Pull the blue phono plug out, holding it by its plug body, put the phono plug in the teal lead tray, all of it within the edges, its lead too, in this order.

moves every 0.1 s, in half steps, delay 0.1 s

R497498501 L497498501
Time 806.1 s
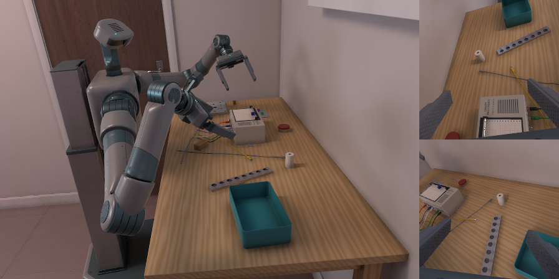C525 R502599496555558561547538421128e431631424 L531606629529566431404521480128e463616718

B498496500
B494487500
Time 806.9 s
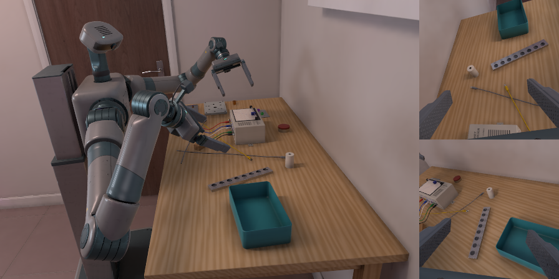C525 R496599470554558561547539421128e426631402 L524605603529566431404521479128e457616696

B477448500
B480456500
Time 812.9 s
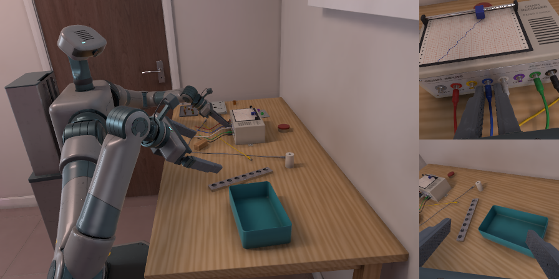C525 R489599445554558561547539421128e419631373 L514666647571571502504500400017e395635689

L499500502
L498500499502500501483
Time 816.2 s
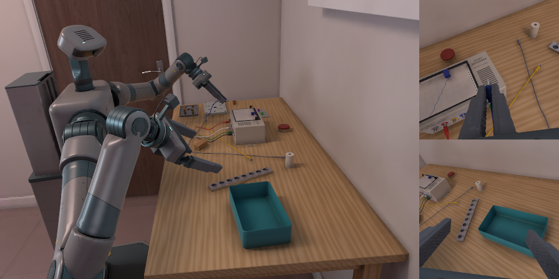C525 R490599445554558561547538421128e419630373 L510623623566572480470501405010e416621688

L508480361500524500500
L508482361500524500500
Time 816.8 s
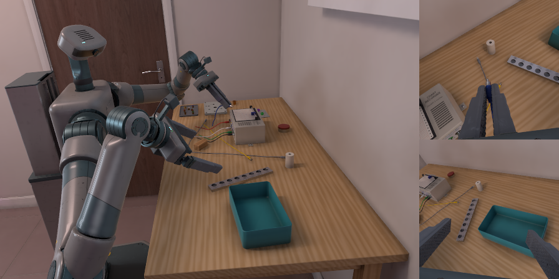C525 R489599445554558561547538421128e419631373 L513618587560573467450502413010e444621671

L508488361500524500500
L507490363500524500500
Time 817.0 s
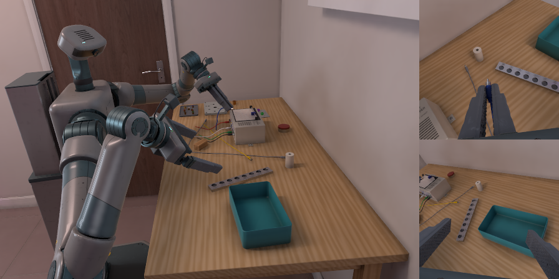C525 R489599445554558561547538421128e419631373 L514617575557573463444501417010e452620664

L507490363500524500500
L507490363498524499500
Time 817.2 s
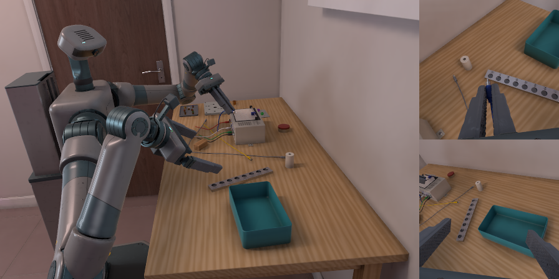C525 R490599445554558561547539421128e419631373 L515617563554573459438502421010e460619655

L507492363498524499500
L506494362498524499500
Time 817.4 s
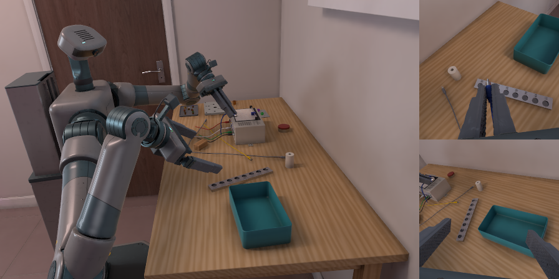C525 R490599445554558561547539421128e419631373 L516616552551573455433501426010e466618647

L505494364500524500500
L507494365500522500500
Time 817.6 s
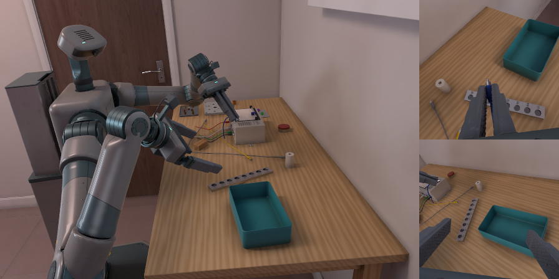C525 R489599445554558561547539421128e419630373 L517616540548573452428501431010e471617639

L507494365500522500500
L507496363498522499500
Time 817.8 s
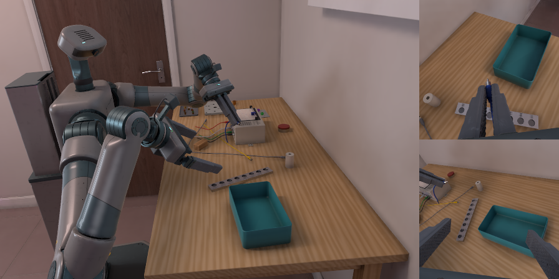C525 R489599445554558561547539421128e419630373 L518615528544574449423501436010e475616630

L507496365498524499500
L507498365498524499500
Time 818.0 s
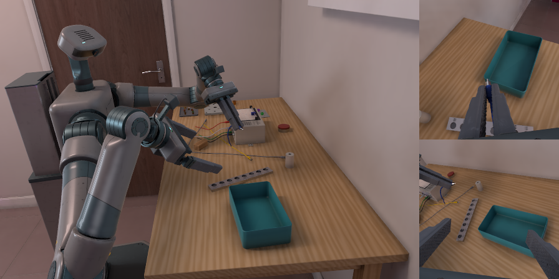C525 R489599445554558561547539421128e419630373 L518615516540574446419501441010e479614620

L507500365500524500500
L507500365500522500500
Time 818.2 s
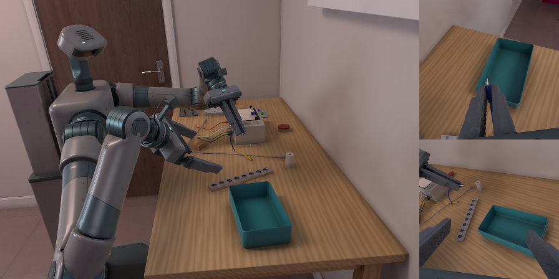C525 R489599445554558561547539421128e419630373 L519615504536574443415501447010e481613611

L507500365500522500500
L507500365498522499500
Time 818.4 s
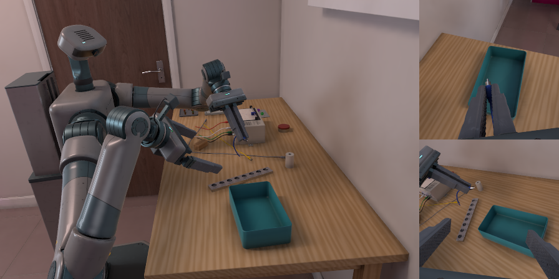C525 R489599445554558561547538421128e419630373 L520616493531575441412500453010e483611602

L506502367498524499500e500486382
L506502371498522499500e494484379
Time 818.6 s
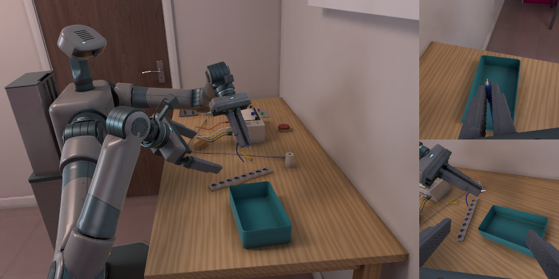C525 R489599445554558561547539421128e419630373 L521616481527575439409500459010e484609592

L506502384499520497500
L504502398499516497500
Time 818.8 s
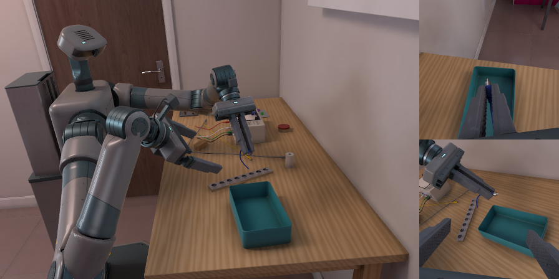C525 R489599445554558561547538421128e419630373 L522616469522575438406500466010e483608582

L502502419499514497500e490470427
L503502439498510499500e493466448
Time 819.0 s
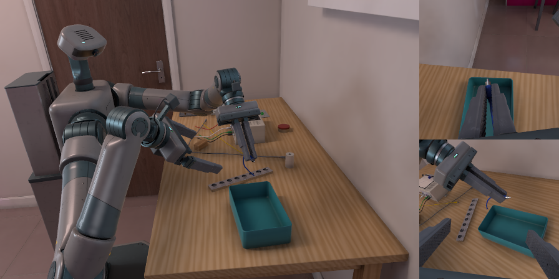C525 R489599445554558561547539421128e419630373 L522617460519575437404500471010e483606573

L503498467498506499500e497472471
Le499486487
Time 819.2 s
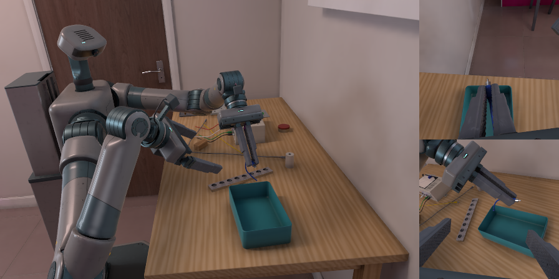C525 R489599445554558561547539421128e419630373 L523617454517575436403500475010e482603568

L498496499
hold
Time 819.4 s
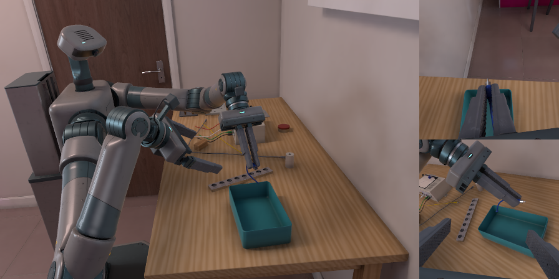C525 R489599445554558561547539421128e419630373 L523617451516575435403500476010e482601567

hold
hold
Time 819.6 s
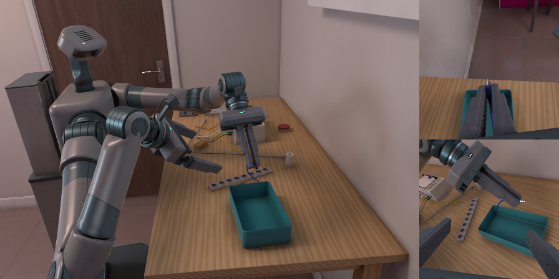C525 R489599445554558561547539421128e419630373 L523617452516574435403500476010e482601567

hold
hold
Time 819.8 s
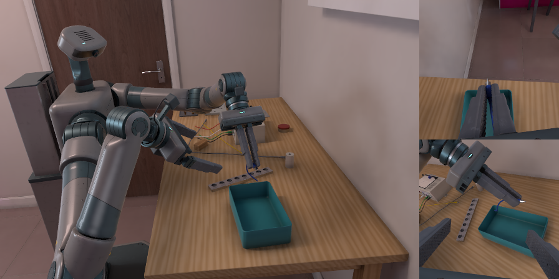C525 R489599445554558561547539421128e419630373 L523617451516574435403500476010e482601567

L497496503
hold
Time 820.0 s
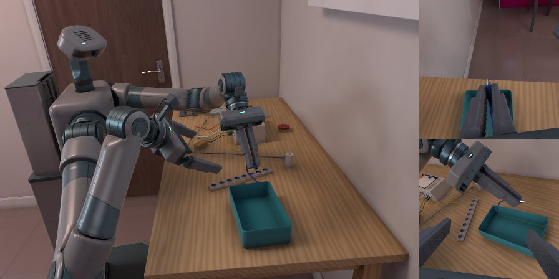C525 R489599445554558561547539421128e419630373 L523617451516574435403500476010e482601567

L497496503
hold
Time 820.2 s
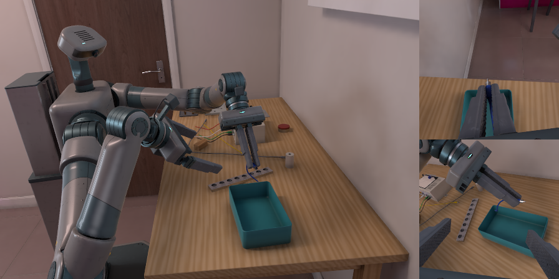C525 R489599445554558561547539421128e419630373 L523617452516574435403500476010e482601567

hold
L499512497502500501500
L500528494
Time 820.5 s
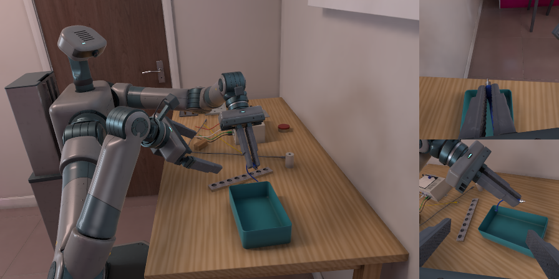C525 R489599445554558561547539421128e419630373 L523617452516574435403500476010e482601567

L503546488504500501500
L504558484506498500500
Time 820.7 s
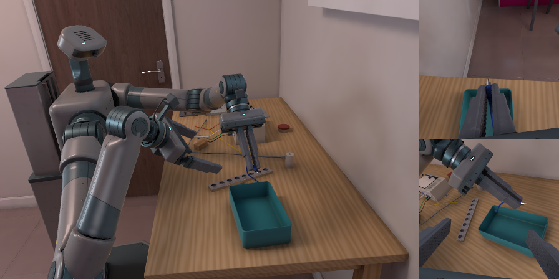C525 R489599445554558561547539421128e419630373 L523620451516575436403500476010e482602567

L506572481506498500500
L504584478508498501500
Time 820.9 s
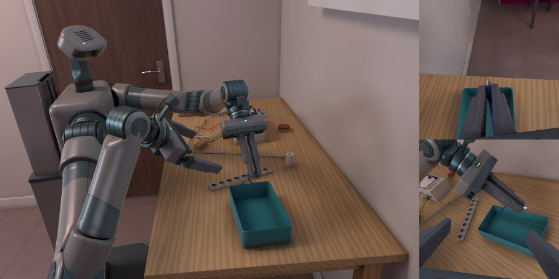C525 R490599445554558561547539421128e419630373 L524625449516576437403500476010e481604565

L503594482506500500500
L502600490508500501500
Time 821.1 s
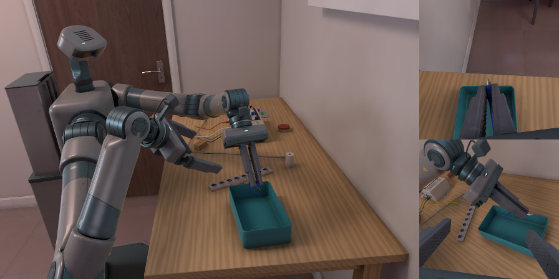C525 R489599445554558561547539421128e419630373 L524633447515578439403500475010e480606563

L500604496506500500500
L498604499506500500500
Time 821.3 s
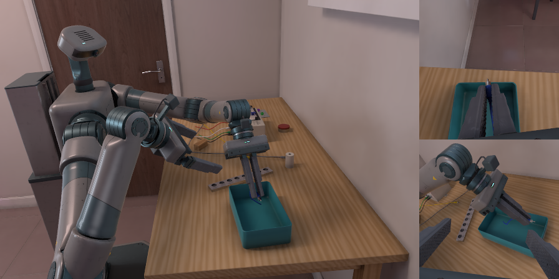C525 R489599445554558561547539421128e419630373 L525642446515579441403500475010e479610561

L497602503506500500500
L497598503506500500500
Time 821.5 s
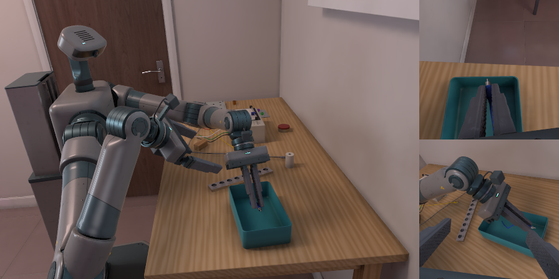C525 R489599445554558561547539421128e419630373 L525651446515580442403500475010e479614560

L499590504
L497580503504500501500
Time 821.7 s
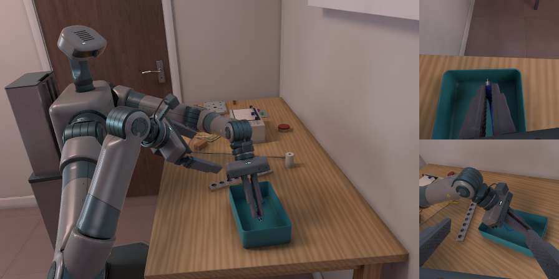C525 R489599445554558561547539421128e419630373 L525660446515581444403501475010e478618560

L499564504e484540485
L497552503e487532490
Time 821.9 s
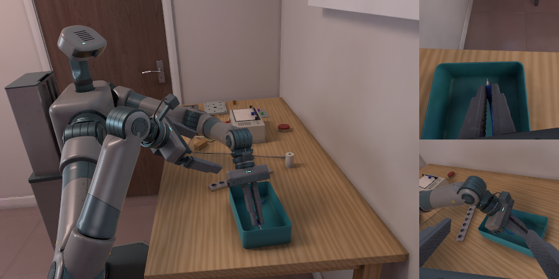C525 R489599445554558561547539421128e419630373 L525667446514582445403500475010e477622559

L497538501e488526491
L497528501
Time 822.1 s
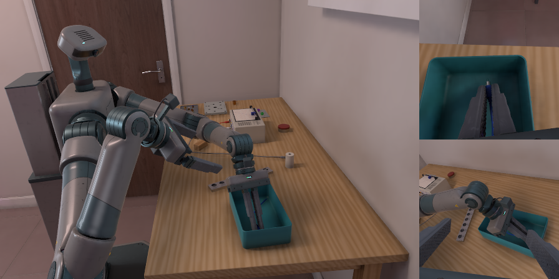C525 R489599445554558561547539421128e419630373 L525671446514582445403500476010e475625559

hold
hold
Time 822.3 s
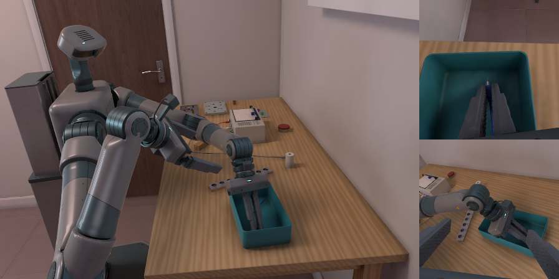C525 R489599445554558561547539421128e419630373 L525674446514582445403500475010e475626558

L499498504
hold
hold
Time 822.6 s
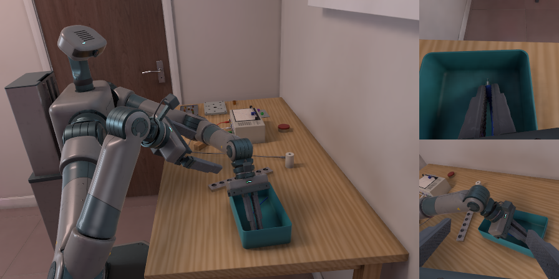C525 R489599445554558561547539421128e419630373 L525674446514582445403500475010e475627558

hold
L497498501500500500516
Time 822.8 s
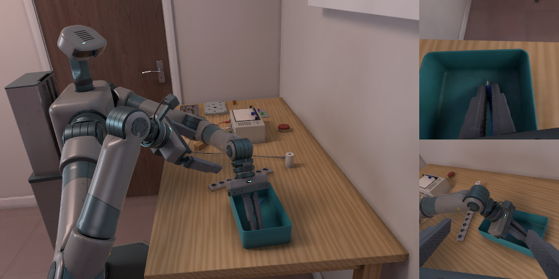C525 R489599445554558561547539421128e419630373 L525674446514582445403500475010e475627559

hold
hold
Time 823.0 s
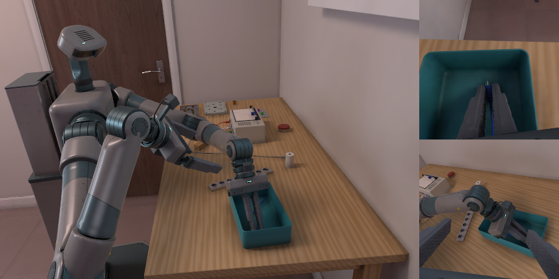C525 R489599445554558561547539421128e419630373 L525674446514582445403500475025e475627559

hold
L497494503
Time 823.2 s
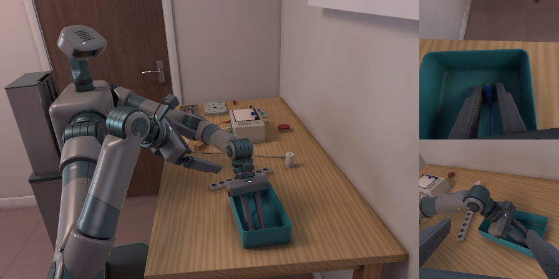C525 R489599445554558561547539421128e419630373 L525674446514582445403500475026e475627558

L497480507
L495464513
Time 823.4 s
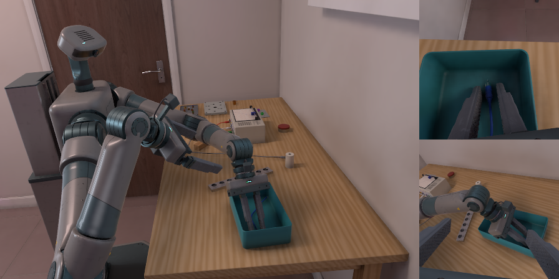C525 R489599445554558561547539421128e419630373 L525674446514582445403500475026e475627558

L494442521
L490426526498500499500
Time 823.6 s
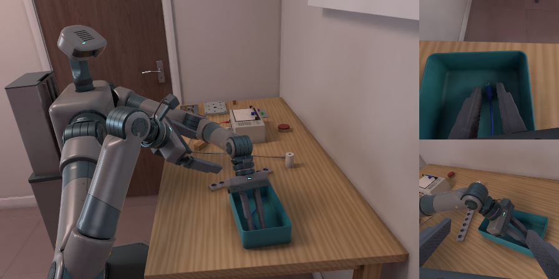C525 R489599445554558561547539421128e419630373 L525671448514582445403500475026e475626559

L488406534496500499500
L488394540496500499500
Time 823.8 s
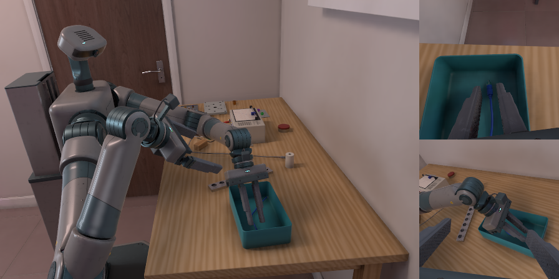C525 R489599445554558561547539421128e419630373 L524664450515582445403500475026e477624562

L486388546494500500500
L485390548492500499500
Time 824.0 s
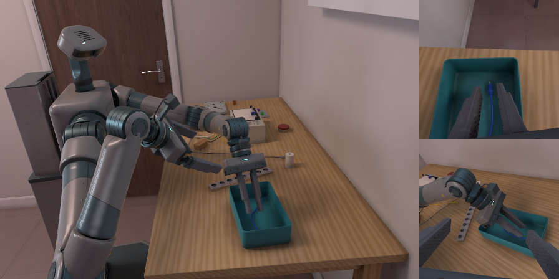C525 R489599445554558561547539421128e419630373 L523655453515581444403501475026e479621567

L487398544490500498500
L486410540492500499500
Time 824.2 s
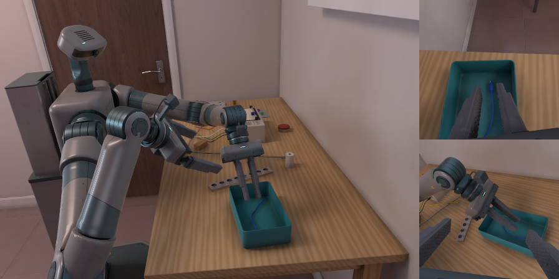C525 R489599445554558561547539421128e419630373 L522646457516580442403501475026e481617571

L489428532494500500500
L490446524496502500500
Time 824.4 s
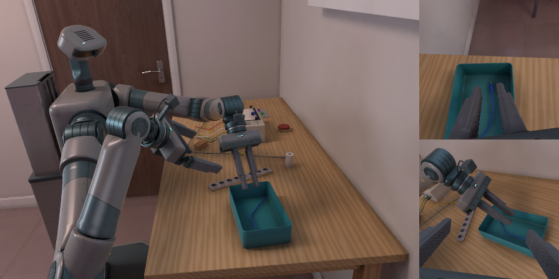C525 R489599445554558561547539421128e419630373 L521639460516578440403501475026e482614576

L494466515
hold
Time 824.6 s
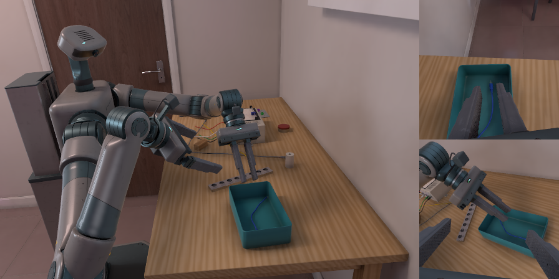C525 R489599445554558561547539421128e419630373 L521634462516577438403500475026e483613579

hold
hold
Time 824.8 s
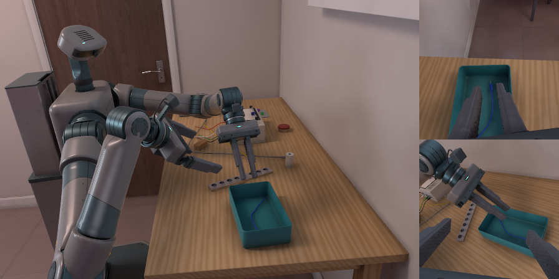C525 R489599445554558561547539421128e419630373 L520633463516577438403500475026e483612579

hold
hold
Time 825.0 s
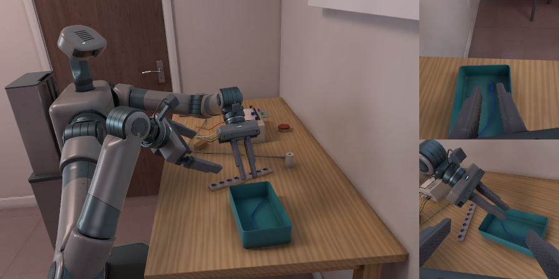C525 R489599445554558561547539421128e419630373 L521633463516577438403500475026e483612579

hold
hold
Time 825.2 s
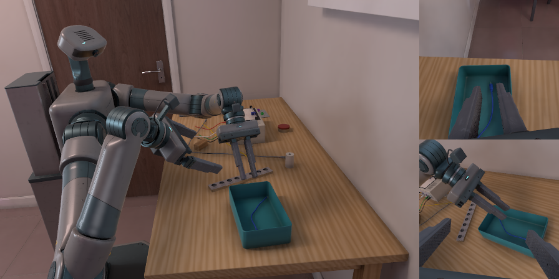C525 R489599445554558561547539421128e419630373 L521633463516577438403500475026e483612579

hold
L497498501
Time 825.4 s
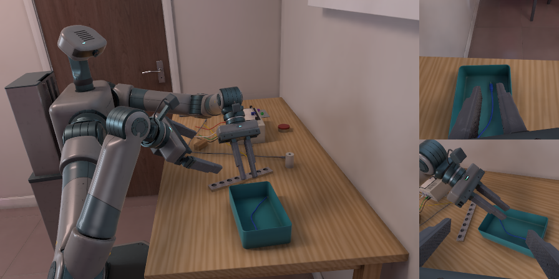C525 R489599445554558561547539421128e419630373 L521633463516577438403500475026e483612579

done
